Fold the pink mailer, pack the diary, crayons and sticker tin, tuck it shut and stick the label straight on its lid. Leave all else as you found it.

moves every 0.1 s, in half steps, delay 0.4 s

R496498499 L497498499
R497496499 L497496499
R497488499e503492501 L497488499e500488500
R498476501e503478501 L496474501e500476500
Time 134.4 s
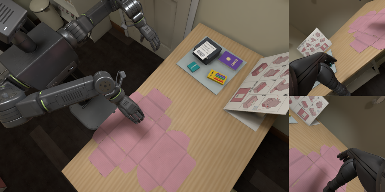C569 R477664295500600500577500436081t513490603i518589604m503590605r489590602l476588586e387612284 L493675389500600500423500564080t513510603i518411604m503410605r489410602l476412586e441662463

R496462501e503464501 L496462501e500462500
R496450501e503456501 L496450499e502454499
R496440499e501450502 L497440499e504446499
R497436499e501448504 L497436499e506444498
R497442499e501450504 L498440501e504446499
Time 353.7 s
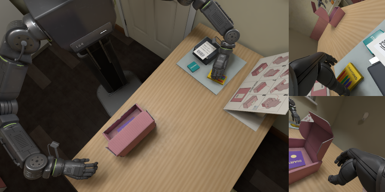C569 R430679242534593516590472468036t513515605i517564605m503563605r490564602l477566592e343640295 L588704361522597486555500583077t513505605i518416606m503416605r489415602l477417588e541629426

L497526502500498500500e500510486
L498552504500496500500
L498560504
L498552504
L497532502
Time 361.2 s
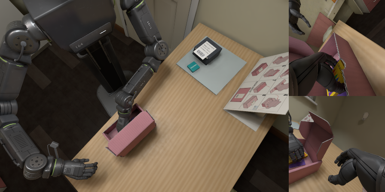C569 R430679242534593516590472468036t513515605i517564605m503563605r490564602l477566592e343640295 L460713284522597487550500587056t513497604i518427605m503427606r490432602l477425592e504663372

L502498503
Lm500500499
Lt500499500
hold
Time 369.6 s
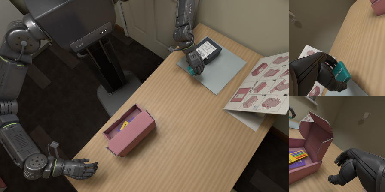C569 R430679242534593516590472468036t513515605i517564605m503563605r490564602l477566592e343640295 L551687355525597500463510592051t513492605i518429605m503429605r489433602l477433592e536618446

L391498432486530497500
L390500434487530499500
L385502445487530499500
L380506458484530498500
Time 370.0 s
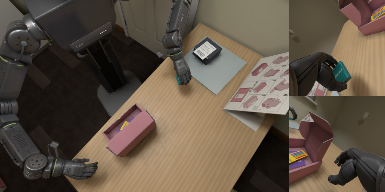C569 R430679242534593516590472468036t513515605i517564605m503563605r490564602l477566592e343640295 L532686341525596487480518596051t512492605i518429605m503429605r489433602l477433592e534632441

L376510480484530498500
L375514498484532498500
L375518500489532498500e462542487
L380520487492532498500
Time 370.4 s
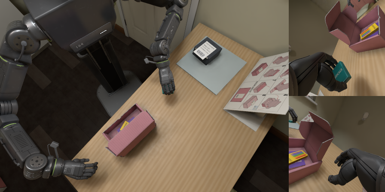C569 R430679242534593516590472468036t513515605i517564605m503563605r490564602l477566592e343640295 L513686329523594476499525597051t512492605i518429605m503429605r489433602l477433592e529648432

L398516453501528497500
L416514419507526496500
L433508393511524495500
L443506384515522494500t498478497
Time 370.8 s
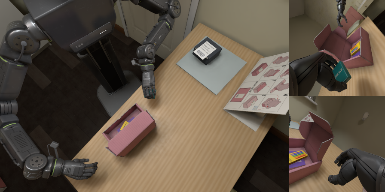C569 R430679242534593516590472468036t513515605i517564605m503563605r490564602l477566592e343640295 L493688326519592465515533593051t512492605i518429605m503429605r489433602l477433592e522657430

L448504381517522496500
L450506384517520493500
L460516392520518491500
L474530404524514489500
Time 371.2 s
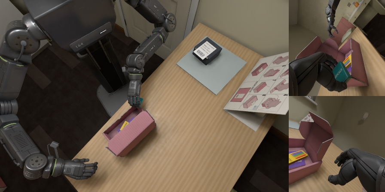C569 R430679242534593516590472468036t513515605i517564605m503563605r490564602l477566592e343640295 L475691316515591462531532589051t512492605i518429605m503429605r489433602l477433592e516666413

L495548428527508486500t501478497i500512499
L511560452525504488500
L515562475519500492500
L513556491511500495500t501483498i500509499m501506499r500503499
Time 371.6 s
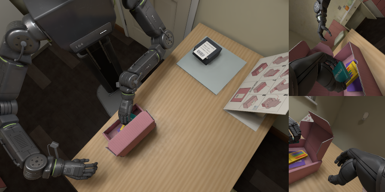C569 R430679242534593516590472468036t513515605i517564605m503563605r490564602l477566592e343640295 L464694292515595471545519587051t511493604i518430605m503429605r489432602l477433592e511665386

L506536501t500494500i500503500m500502500r500501500e494500492
L502518503t500501500i500499500m500499500r500499500l500499500e499498496
Lt500501500m500498500r500498500l500498500
Lt500501500i500498500m500498500r500497500l500497500
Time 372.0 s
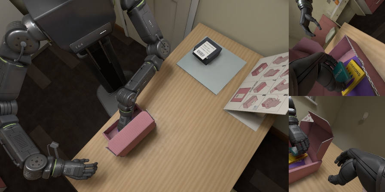C569 R430679242534593516590472468036t513515605i517564605m503563605r490564602l477566592e343640295 L464704282522597486550502587051t511493605i518430605m503429605r489432602l477433592e506662372

Lt500502500i500498500m500498500r500497500l500497500
Lt500504500i500496500m500496500r500496500l500497500
L501498502m500497500r500496500l500496500
Lt501502500r500494500l500494499
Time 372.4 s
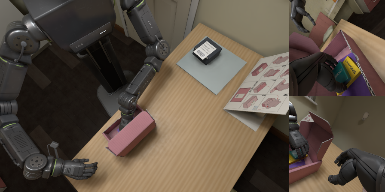C569 R430679242534593516590472468036t513515605i517564605m503563605r490564602l477566592e343640295 L465709282523597488550499587054t511495604i518428605m503427605r489432602l477432592e505662372

Ll500495499
hold
Lt501500500l500498500
Ll500498500
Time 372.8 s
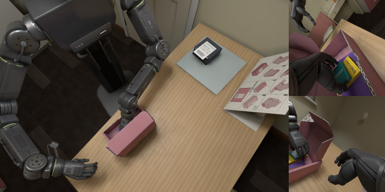C569 R430679242534592516590472468036t513515605i517564605m503563605r490564602l477566592e343640295 L465709282523597488550500587061t511498605i518425605m503424605r489428602l477428592e505662372

Ll500499500
hold
hold
hold
hold
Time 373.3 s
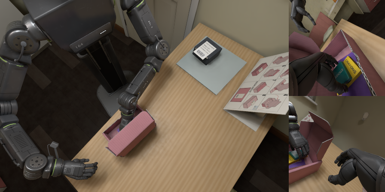C569 R430679242534592516590472468036t513515605i517564605m503563605r490564602l477566592e343640295 L465709282523597487550500587062t512498605i518424605m503424605r489423602l477422591e505662371

L502500503
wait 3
L497464507495500503500
L493434514489500505500
L489420527482498510500
L491430544477496513500
L504446570474492515500
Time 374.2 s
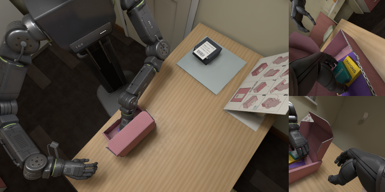C569 R430679242534592516590472468036t513515605i517564605m503563605r490564602l477566592e343640295 L465709282523597487550500587062t512498605i518424605m503424605r489423602l477422591e505662372

L522462594475488512500
L538476610478484510500
L546486618483482507500
L549492619485480506500
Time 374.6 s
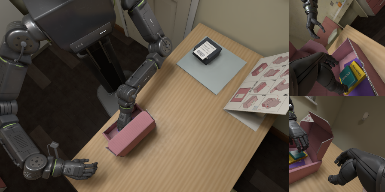C569 R430679242534592516590472468036t513515605i517564605m503563605r490564602l477566592e343640295 L464697285518596479549510587062t512498605i518424605m503423605r489423602l477422591e509662377

L550494621485480506500
L550494621485480506500
L547494613486482505500
L532494580491488504500e511464594
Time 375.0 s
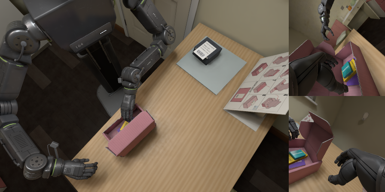C569 R430679242534592516590472468036t513515605i517564605m503563605r490564602l477566592e343640295 L469691302514593466540526588062t512498605i518424605m503423605r489423602l477422591e515666399

L515498540e509478545
hold
hold
hold
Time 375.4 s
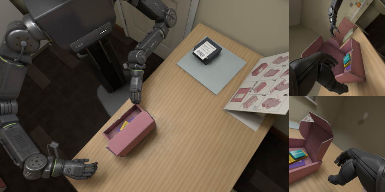C569 R430679242535592516590472468036t513515605i517564605m503563605r490564602l477566592e343640295 L477690320515591460529534589062t512498605i518424605m503423605r489423602l477422591e517662425

B500499501
B501492504
B502480510
B503466516
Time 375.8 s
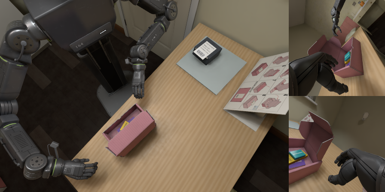C569 R430679242534592516590472468036t513515605i517564605m503563605r490564602l477566592e343640295 L480690327515590458525537589062t512498605i518424605m503423605r489423602l477422591e519659431

B504455521
B505448524
B505447525
B505450524
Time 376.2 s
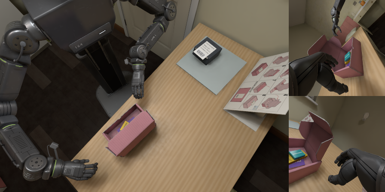C569 R430678241534593516591472469036t513515605i517564605m503563605r490564602l477566592e342640291 L479690327515590458524538589062t512498605i518424605m503423605r489423602l477422591e515659430

B504458521
B503470515
B502485507
hold
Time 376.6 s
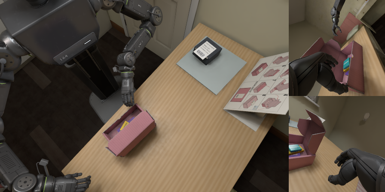C569 R423679226533592519593472475036t513515605i517564605m503563605r490564602l477566592e333640272 L466690316519590460518537591062t512498605i518424605m503423605r489423602l477422591e496659422

hold
hold
hold
hold
